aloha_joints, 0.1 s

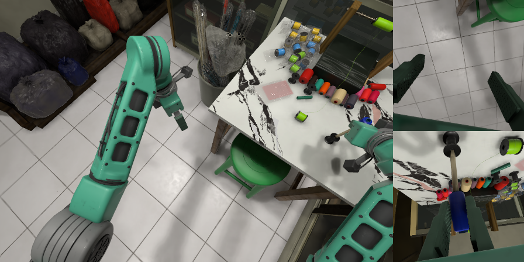R joints 15 -11 37 98 151 94 147, 561 -385 124, 69 -19 -70, 20 98 -7, 23. L joints -7 -8 74 45 134 140 -93, 506 140 70, 2 -13 -99, -75 -65 7, 104. Torso joints 79. Base. Camera 254 13 612, 35 8 -93, 23 -97 0
[-0.128, -0.142, 1.298, 0.790, 2.335, 2.445, -1.620, 1.00, 0.257, -0.189, 0.647, 1.713, 2.644, 1.639, 2.562, 0.22, 0.079, 0.000, 0.000, 0.000]

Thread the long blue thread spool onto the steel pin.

[-0.128, -0.142, 1.298, 0.790, 2.335, 2.445, -1.620, 1.00, 0.259, -0.192, 0.635, 1.720, 2.653, 1.624, 2.648, 0.00, 0.079, 0.000, 0.000, 0.000]
